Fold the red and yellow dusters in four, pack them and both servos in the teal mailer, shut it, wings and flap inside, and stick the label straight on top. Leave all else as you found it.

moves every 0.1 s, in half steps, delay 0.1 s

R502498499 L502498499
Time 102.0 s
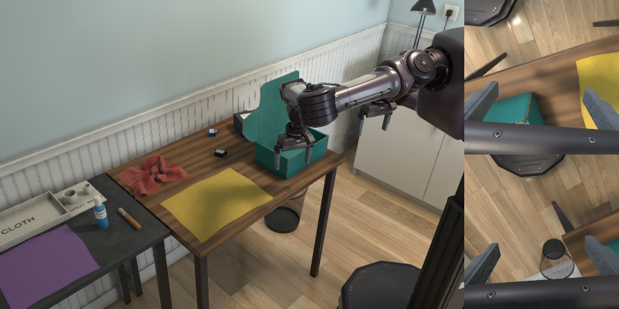C534 R640701599500600500406500465110e718677565 L557708551500600500406500465110e558614482

E490500
E465500
E432500
E404500
E392501
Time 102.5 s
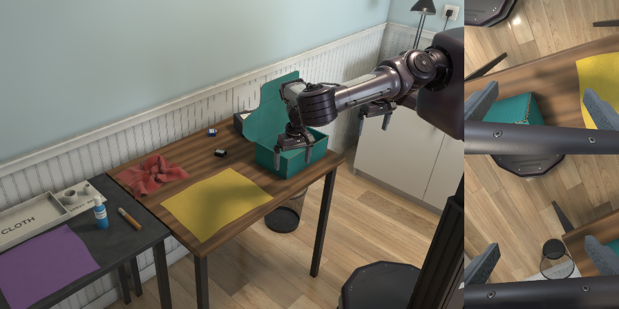C534 R640701599500600500406500465110e718677565 L557708551500600500406500465110e558614482

E400501
E428500
hold
hold
hold
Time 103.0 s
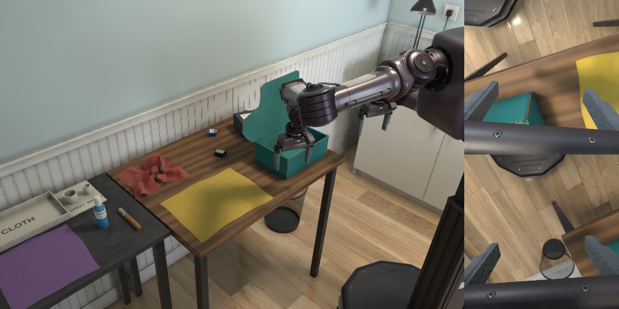C534 R640701599500600500406500465110e718677565 L557708551500600500406500465110e558614482

hold
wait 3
R503496499 L503494499
R503482499e497482501 L503480499e499482502
R503466499e498464499 L503464497e499462502
R503454499e497456501 L503454497e499454502
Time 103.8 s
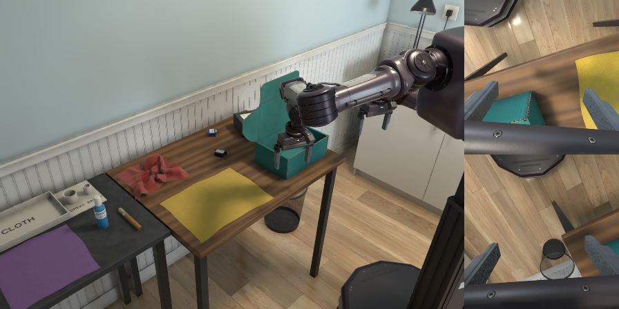C534 R640699599500600500406500465110e718675565 L557707551500600500406500465110e558613482

R505448498e495458502 L503448497e500460500
R503450499e494458504 L503448499e500460500
R503456499e497458503 L503456499e499456502
R503462499e497458501 L503462499e496454505
R503470499e499460497 L503470499e495452507
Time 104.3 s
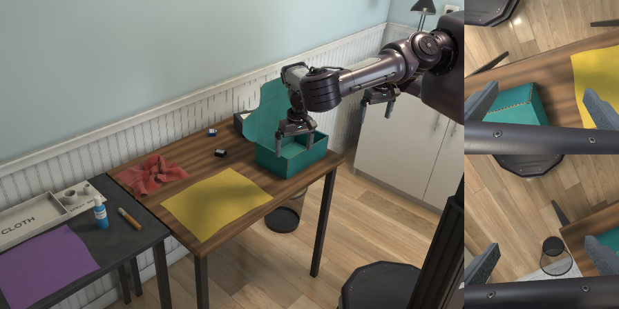C534 R640686599500600500406500465110e718664565 L557694551500600500406500465110e559602481

R503486499e499474497 L503484499e495468507
Le497486503
hold
hold
L503496499
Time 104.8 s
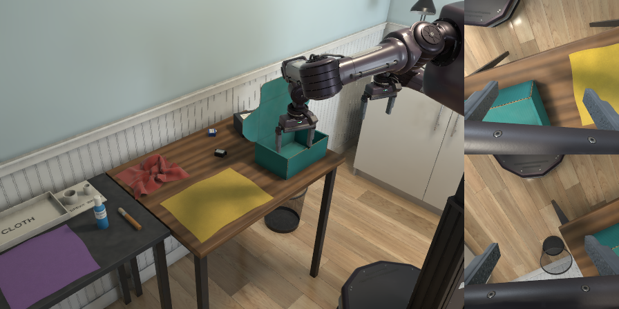C534 R640683599500600500406500465110e718658565 L557690551500600500406500465110e558595482

R504498500500502500460 L503496499500500500460
R517504500500514500460 L503498499500500500460
R533512504500528500460 L503498499500500500460
R541516505500536500460
R541516505502538501467 L503496497499500502460
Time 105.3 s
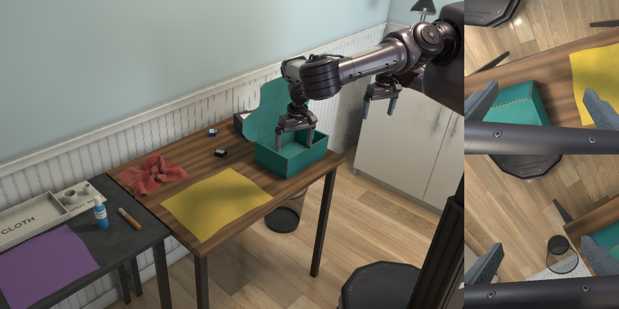C534 R643684600500600500403500475093e721659564 L557690551500600500406500465108e558595482

R540516502502538501500 L503498497499500502467
R540518502500536500500
R539516504500536500500
R541516505500536500500
R541516505500536500500
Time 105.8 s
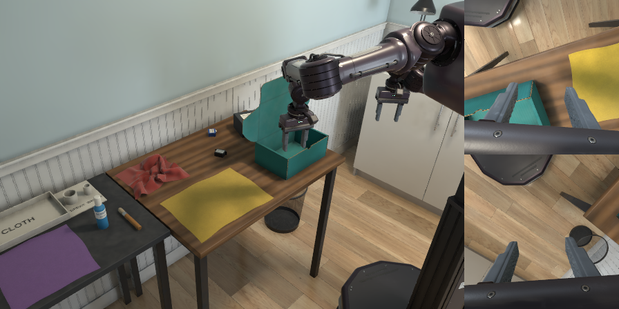C534 R654689601500600500401500511060e731660563 L557690551500600499406500465060e558595482

R539518504500536500500
R539518504500536500500
R539516504500538500500
R541516505500538500500
R539516504500536500500
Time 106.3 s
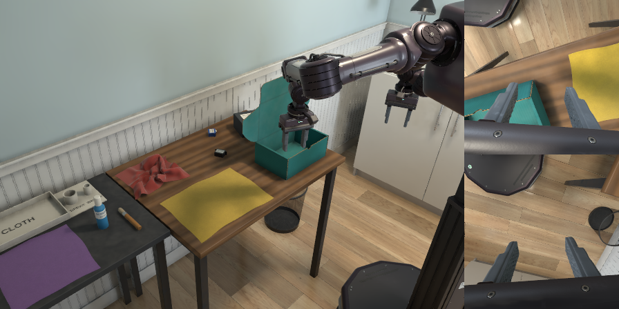C534 R664694603500600500411500545060e740659561 L557690551500600499406500465060e558595482

R539518504500536500500
R541518505500536500500
R541516505500536500500
R539516504500536500500
R539516504502536501500
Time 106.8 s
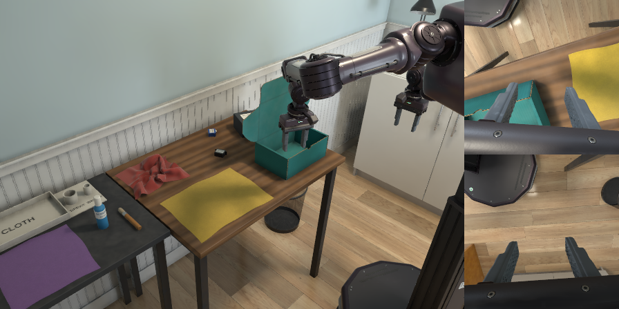C534 R675699604500600500432500574060e747659556 L557690551500600499406500465060e558595482

R540516502500536500500
R539518504500536500500
R537518505500536500500
R525510501500522500500
R511502500
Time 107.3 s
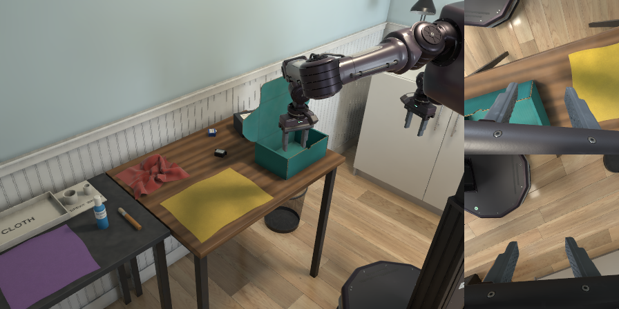C534 R685704606499600500462500592060e752658551 L557690551500600499406500465060e558595482

hold
R503500499501500498500
hold
hold
R503498499
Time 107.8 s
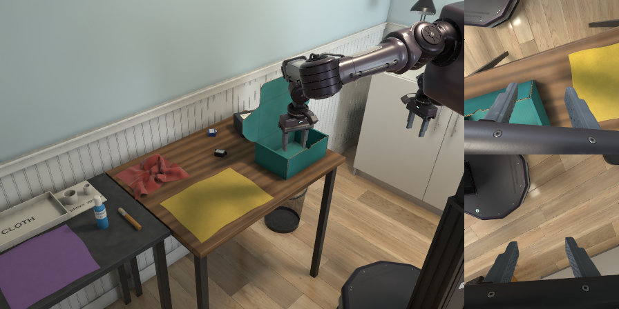C534 R686704606500600500465500594060e752657551 L557690551500600499406500465060e558595482

hold
R503498499 L503496497
L505496498
R505498498 L505496498
hold
hold
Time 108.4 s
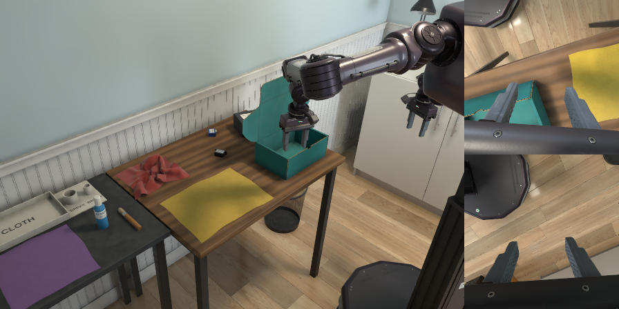C534 R686704606500600500465500594060e753657551 L557690550500600499406500465060e558595482

hold
B500501500
B501505502
B502510504
B503516506
B504521508
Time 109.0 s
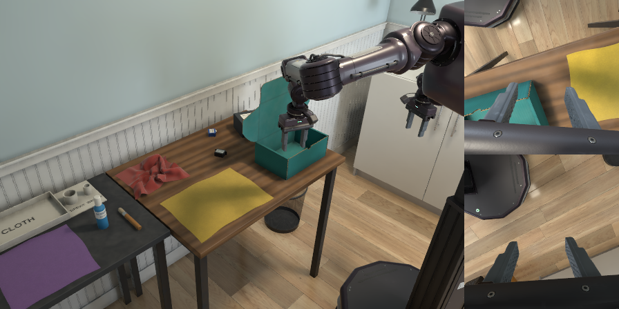C534 R684704605500600500464500593060e750657551 L556689549500600499407499464060e556596481

B505527511
B505532513
B506536514
R499498497 B507540515
B508544517
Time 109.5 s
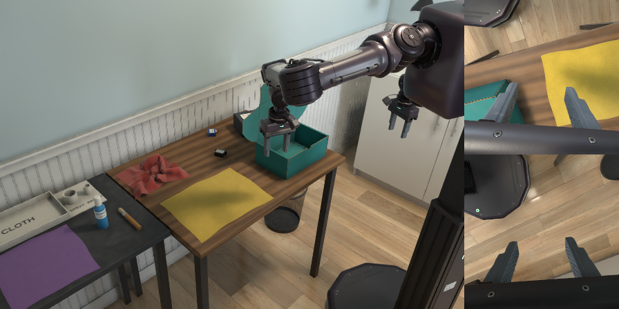C534 R664704602500600500460500592060e733657551 L538689541500600499408500460060e542596472

B508548519
B508551520
B508554521
B509556522
B510558523
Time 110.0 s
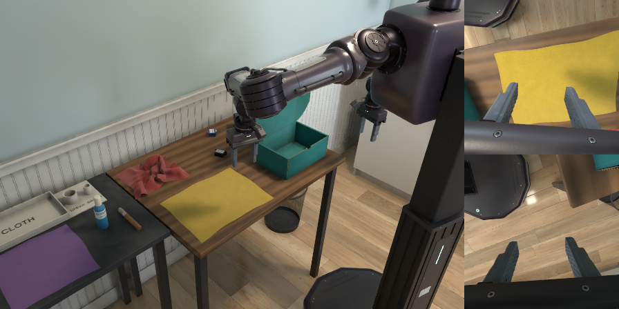C534 R631704594500600500453500588060e704657548 L510689524500600499411500454060e519596455

B510559523
B510560523
B509559523
B509559523
B510558523
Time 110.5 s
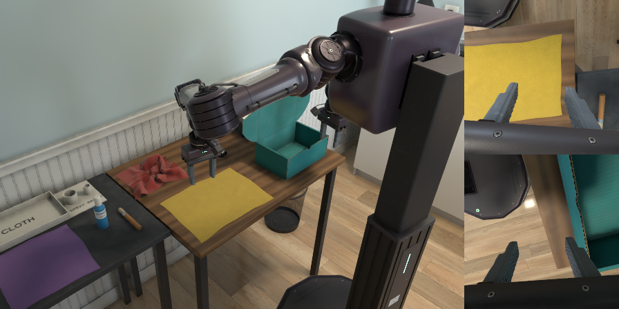C534 R592704582500600500446500584060e668657543 L477690501500600499416500446060e493596434

B510556523
B509555522
B508552520
B508549519
B508546518
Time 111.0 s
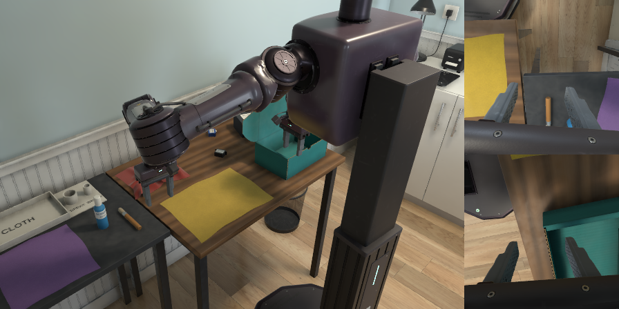C534 R556704567500600500439500579060e635657534 L449690476500600499421500439060e470596411

B507542516
B506537515
R504500501 B506533513
B505528511
B504523509
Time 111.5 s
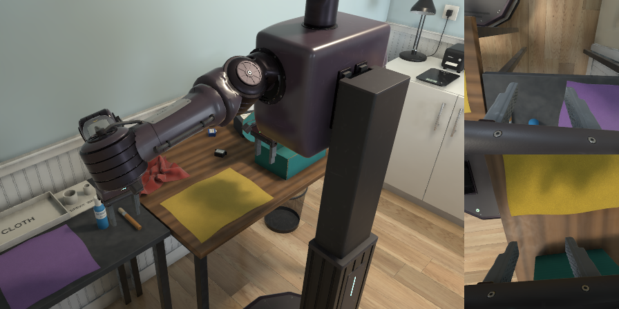C534 R531704554500600500434500575060e612657526 L429690457500600500425500434060e454596393

B503517507
B502512505
B501507502
hold
L503498500
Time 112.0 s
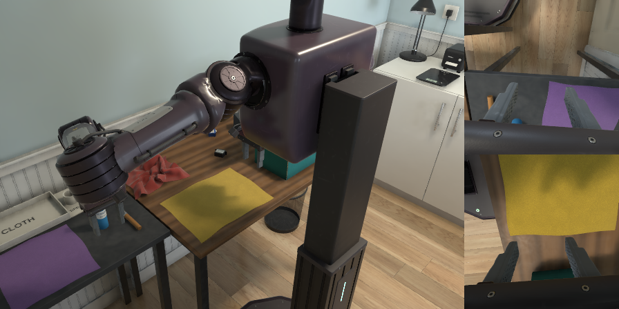C534 R521704548500600500432500574060e603657523 L422690449500600500426500432060e449596386

hold
hold
hold
hold
hold
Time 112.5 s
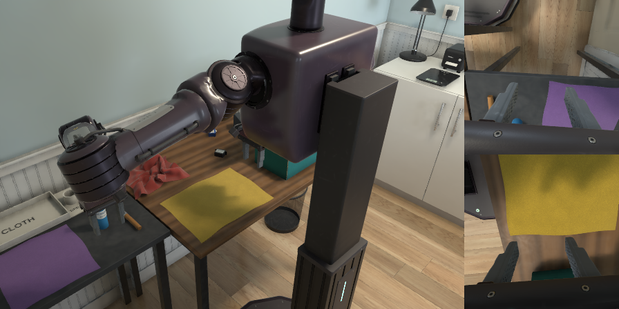C534 R521704549500600500432500574060e603657523 L422690449500600499426500432060e448595386

L503500503501504501500
L500504506504508504500
L498508509505510507500
L495512509506512508500e508514497
L493514513507516510500e515524492
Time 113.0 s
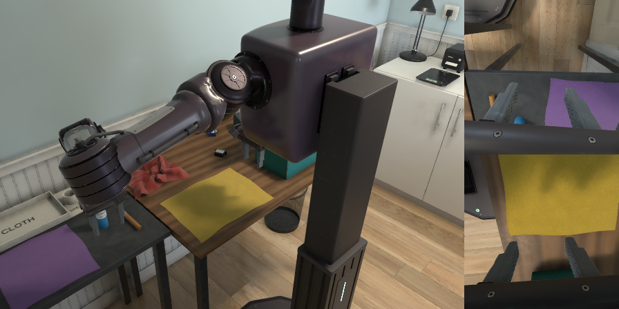C534 R521704549500600500432500574060e603657523 L421691450497600502423499436060e449596385

L491516516510518512500e519524491
L490518520511520515500e521526489
L491520522508524518500e524532489
L490520523506524520500e527538492
L490520526505524521500e529538489
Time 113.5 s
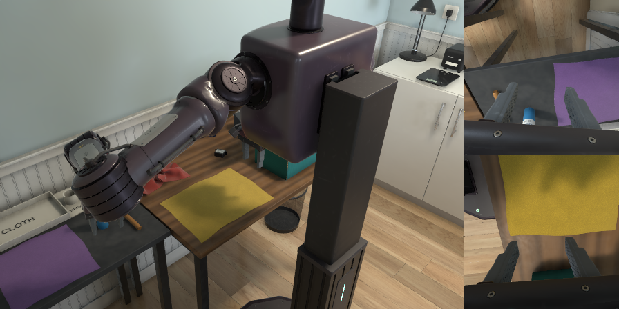C534 R521704549500600500432500574060e603657523 L418696455486598511413493451060e455604382

L490520526504526522500e532544494
L493520526501526525500e537546496
L496520528498526526500e537548498
L500518530494524524500e537550501
L503516530492524523500e541554508
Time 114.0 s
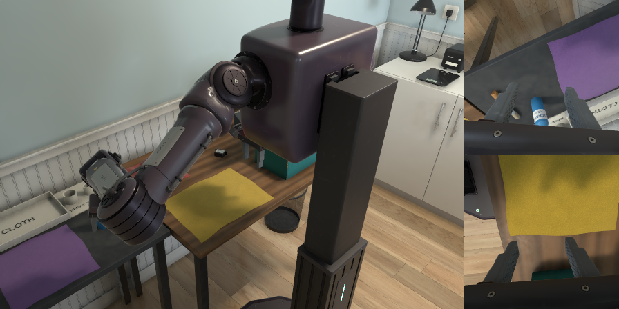C534 R521704549500600500432500574060e603657523 L415703462469593518407475474060e464616381

L508516529488522522500e544556511
L515514528485522519500e542554517
L522512529484522515500e541552521
L528512529479520511500e541552527
L535512530478520507500e540552531
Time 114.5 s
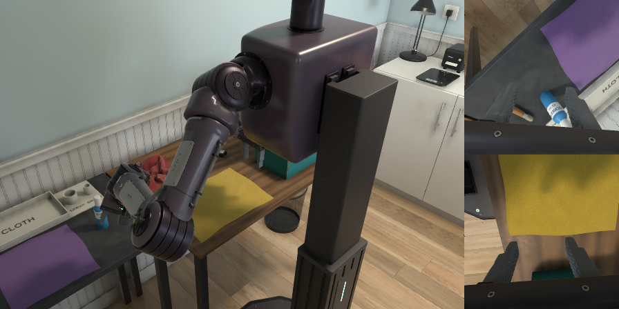C534 R521704549500600500432500574060e603657523 L418707471457589515410456498060e475631385

L544512532477520501500e538550535
L552510535479522497500e538546538
L557506536479522494500e534542540
L564504537480522490500e533540544
L568502538481524485500e532536545
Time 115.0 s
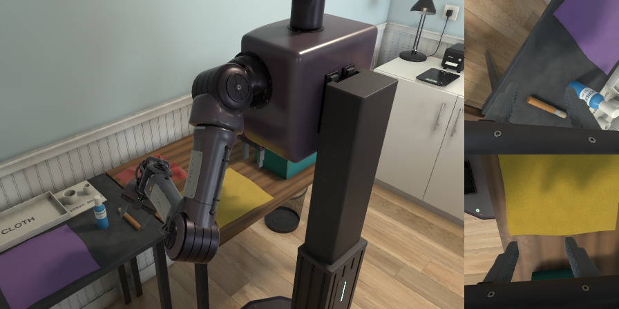C534 R521704549500600500432500574060e603657523 L430711480459591505412459525060e486644395

L570498540484526482500e529532545
L571496541486526479500
L571492541489526479500
L570488540492526479500e523522543
L568486538495524479500e519518539
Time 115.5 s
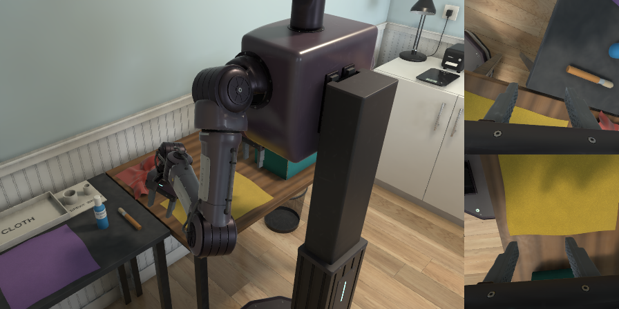C534 R521704549500600500432500574060e603657523 L449710491476597499416480550060e495653408

L562484536498522482500e517516537
L555484532499522483500e516514533
L549484526499520483500e515510530
L542486522499516486500e514508526
L533488517501512490500e511506521
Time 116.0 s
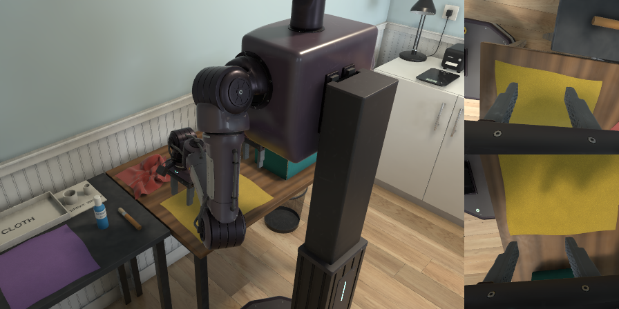C534 R521704549500600500432500574060e603657523 L465706501494600499427496568060e500657417

L525492512501510493500e508504515
L516494506501506496500e503502511
hold
L501498499500500500500
hold
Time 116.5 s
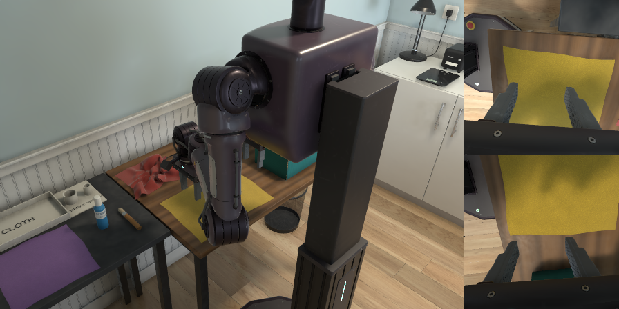C534 R521704549500600500432500574060e603657523 L471704504500600500432500573060e501658420

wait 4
L500500500
hold
hold
R492536512 L492536512500502500500
R481572526500502500500 L484572526
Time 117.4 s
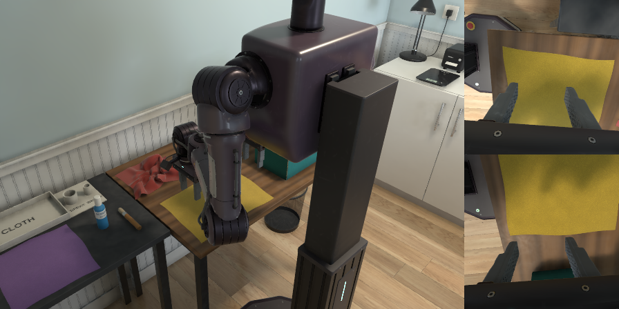C534 R521705549500600500432500574060e603657523 L470705505500600500432500573060e501658420

R474586531500504500500 L479586532500504500500
R474584531 L479584532
R481580523 L484578526
R488574516501502501500 L491570519501502501500
R493562507 L496560510
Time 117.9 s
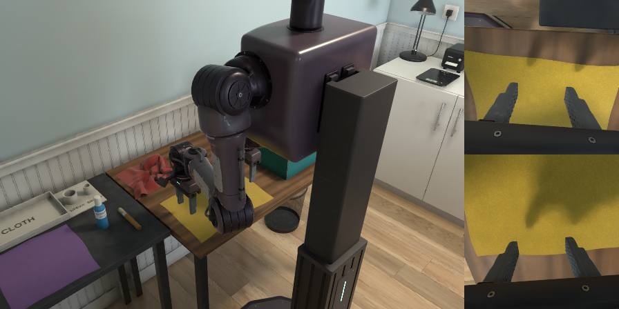C534 R515728557500600500434501575060e587660509 L465728513500600499434501575060e504660432

R499548501 L499548501
R500532500 L499534499
R501520499 L501522499
R501510499
L503512497
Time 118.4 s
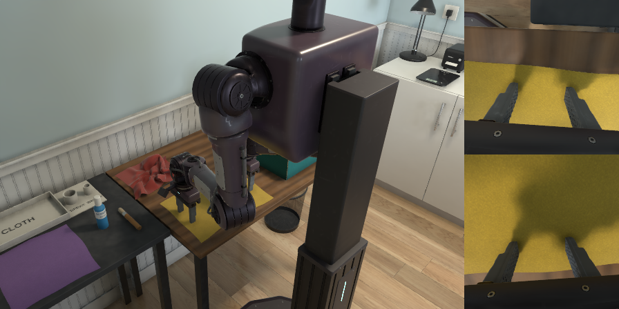C534 R514738558500600500434499575060e580659504 L464738514500600500434500575060e505660437

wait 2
R501508499 L503508497
R501506499500500500490 L503506497501500499490
R501506499500500500490 L503506497501500499490
R501506499500500500490 L503506497500500500490
hold
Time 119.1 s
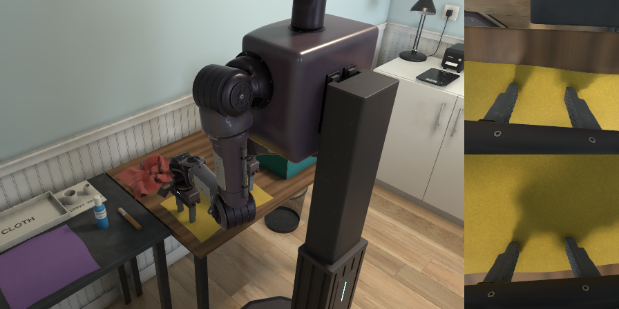C534 R514738558500600500434500576060e580660505 L464738514500600500434500575060e505660437

R503506497500500500490 L503506497500500500490
R504506498500500500490 L503506497500500500490
R504506498500500500490 L503506497500500500490
R504506498500500500490 L503506497500500500490
R503506497500498500490
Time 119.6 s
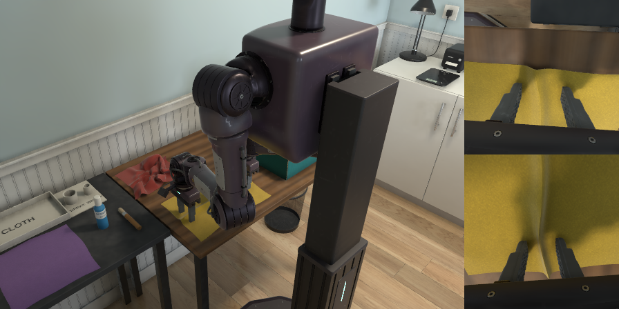C534 R514738558500600500434500576035e580660505 L464738514500600500434500575050e505660437

R503506497500500500490 L500506497500500500490
R504506498500500500490 L500506497500500500490
R504506498499500499490 L503506497500500500490
R503506500500500500492 L503506497500500500490
R503506500500500500494 L503506497500500500490
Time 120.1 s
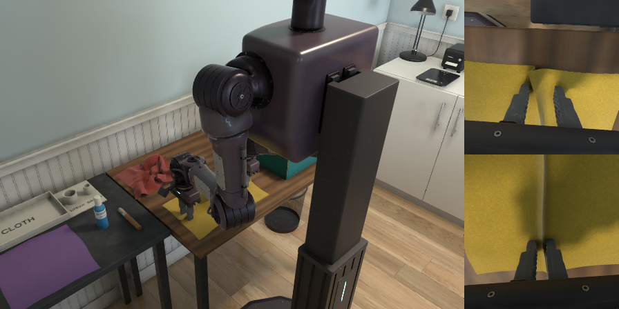C534 R514738558500600500434500575012e580660505 L464738514500600500434500575031e505660437

L503506497500500500490
L501506496500500500490
L501506496499500499490
L501506496499500499494
L501506496500500500495
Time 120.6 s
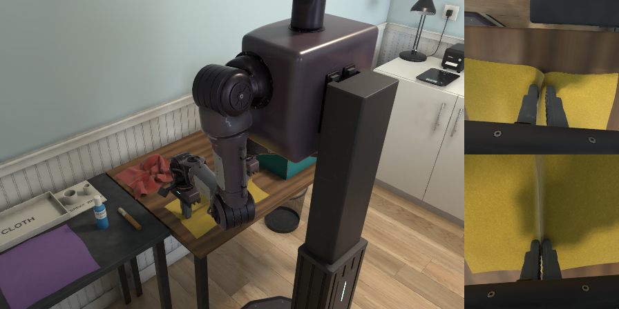C534 R514738558500600500434500575002e580660505 L464738514500600500434500575010e505660437

hold
hold
hold
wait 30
R503494497 L504494496
R503478497 L503478497
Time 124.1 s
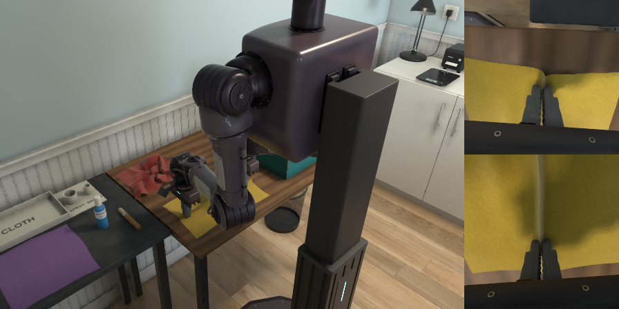C534 R514737558500600500434500575002e580660505 L464737514500600500434499575003e505660437

R499456499500500500495 L500458500
R499442501 L500442503
R496434504 L499434504
R495430506 L495430506
R495428506 L495428506
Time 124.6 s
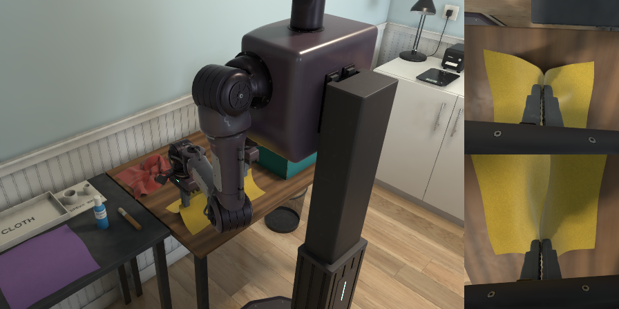C534 R513723558500600500434500575002e585660511 L464724515500600500434499575003e503660434

R495430506 L495428506
R495430506 L495428506
R496434504 L495434506
R499458501 L499460501e483500509
Le489500506
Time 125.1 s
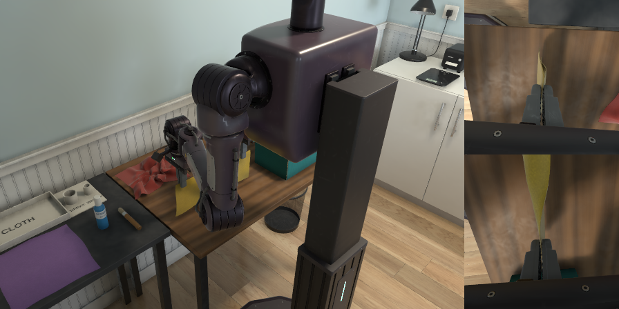C534 R512705560500600500434500575002e590659525 L462705517500600500434499575003e498660434

hold
L501500499
hold
hold
R500500500
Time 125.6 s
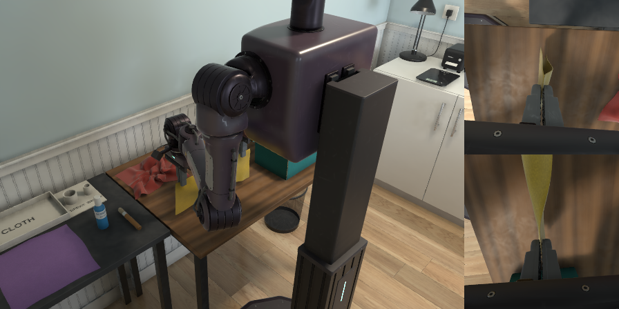C534 R512705560500600500434500575002e590659527 L462705517500600500434500575003e497660434

R499500499
hold
hold
hold
hold
